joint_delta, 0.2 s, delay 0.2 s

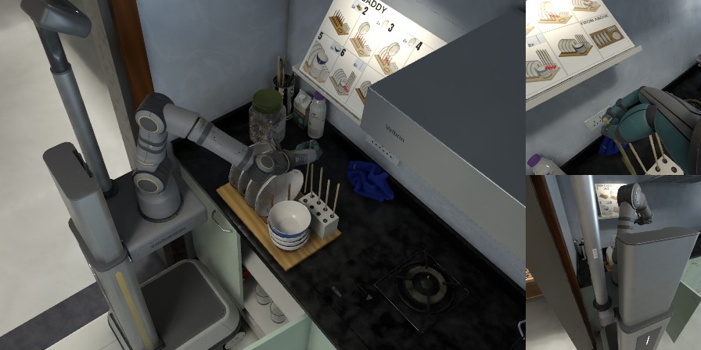R joints 46 4 -8 114 88 51 -34, 464 -245 1177, 71 59 -38, 64 -77 -1, 2, tips 12 32 104, 20 46 106, 6 48 105. Torso joints 572. Base. Camera -284 -1025 2323, 38 51 -77, 81 -59 0

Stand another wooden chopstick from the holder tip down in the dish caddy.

R500527501528553495427498t500503499i499498499m500499500 B500500500
